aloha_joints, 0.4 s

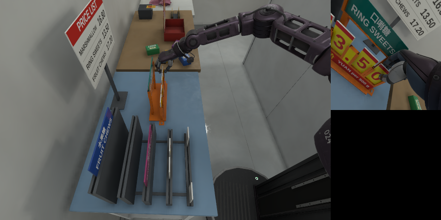R joints 92 61 -114 69 108 -21 -15, 621 -385 969, 22 0 -98, 95 23 21, 13, tips 13 26 105, 20 52 105, 6 52 105, -9 33 53, -18 34 47. Torso joints 703. Base. Camera 480 228 1482, 13 -59 -80, -98 -19 -2
[1.612, 1.057, -1.994, 1.204, 1.892, -0.363, -0.263, 0.17, 0.013, 0.026, 0.105, 0.020, 0.052, 0.105, 0.006, 0.052, 0.105, -0.009, 0.033, 0.053, -0.018, 0.034, 0.047, 0.703, 0.000, 0.000, 0.000]

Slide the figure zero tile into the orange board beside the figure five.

[1.690, 1.090, -2.017, 1.263, 1.829, -0.407, -0.191, 0.22, 0.013, 0.023, 0.105, 0.020, 0.056, 0.105, 0.005, 0.055, 0.105, -0.009, 0.033, 0.055, -0.018, 0.034, 0.048, 0.703, 0.000, 0.000, 0.000]
